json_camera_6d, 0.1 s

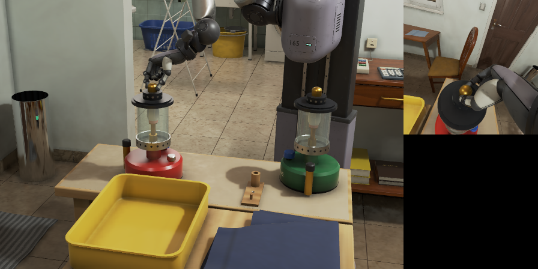R -130 -130 1546, -31 93 -18, -87 -20 46, 11, tips 11 22 104, 13 53 105, 6 38 53, -8 36 47. Base. Camera 720, 2 -93 -37
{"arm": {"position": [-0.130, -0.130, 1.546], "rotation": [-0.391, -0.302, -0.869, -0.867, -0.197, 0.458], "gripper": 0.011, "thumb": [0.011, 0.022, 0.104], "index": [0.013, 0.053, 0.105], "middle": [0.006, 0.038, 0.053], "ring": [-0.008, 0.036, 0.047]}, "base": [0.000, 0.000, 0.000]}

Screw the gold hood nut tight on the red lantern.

{"arm": {"position": [-0.130, -0.130, 1.547], "rotation": [-0.382, -0.297, -0.875, -0.871, -0.201, 0.448], "gripper": 0.000, "thumb": [0.011, 0.023, 0.103], "index": [0.013, 0.052, 0.104], "middle": [0.006, 0.037, 0.054], "ring": [-0.008, 0.036, 0.047]}, "base": [0.000, 0.000, 0.000]}
